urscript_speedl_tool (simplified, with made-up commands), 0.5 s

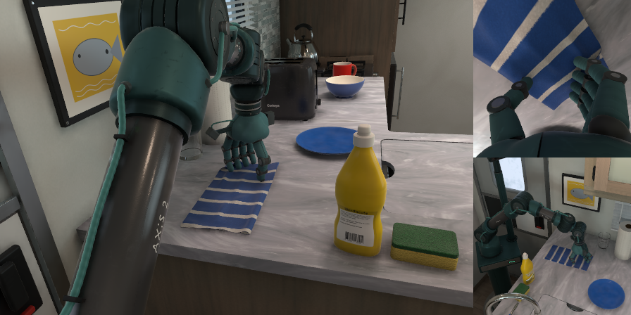R 2 396 802, -2 100 4, -52 -5 85, 63, tips 0 -42 144, 35 39 147, 12 40 147, -12 40 147, -35 39 146. Camera 1331, -3 41 91, 100 8 0

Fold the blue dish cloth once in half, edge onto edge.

speedl(in_tool([0.001, 0.000, 0.011, -0.03, 0.01, 0.00]), a=5)
rq_move(116)
set_thumb([0.000, -0.006, 0.000])
set_index([0.000, 0.005, 0.000])
set_middle([0.000, 0.005, 0.000])
set_ring([0.000, 0.005, -0.002])
set_little([0.000, 0.005, 0.000])
